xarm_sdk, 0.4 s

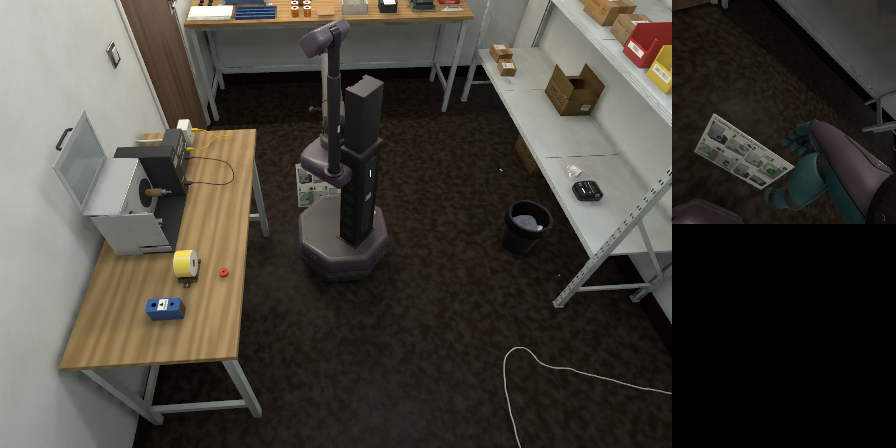R 353 -290 587, -17 19 -97, 66 -70 -26, 67, tips 15 6 124, 21 88 125, 4 88 125, -12 89 121, -28 90 109. Base. Camera -916 1205 2115, 40 -49 -77, -78 -63 0
arm.set_servo_cartesian([352.8, -289.6, 586.7, -165.0, -0.2, 43.3])
arm.set_gripper_position(594)
arm.move_thumb(15.1, 5.7, 124.3)
arm.move_index(20.8, 87.7, 125.5)
arm.move_middle(4.1, 87.8, 125.2)
arm.move_ring(-12.5, 88.6, 121.5)
arm.move_little(-27.8, 90.2, 108.7)
base.move(0.0, 0.0, 0.0)

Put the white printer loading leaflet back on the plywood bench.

arm.set_servo_cartesian([352.6, -290.2, 560.3, -165.0, -0.2, 43.3])
arm.set_gripper_position(599)
arm.move_thumb(15.3, 5.4, 124.3)
arm.move_index(20.8, 87.6, 125.5)
arm.move_middle(4.2, 87.7, 125.2)
arm.move_ring(-12.5, 88.9, 121.4)
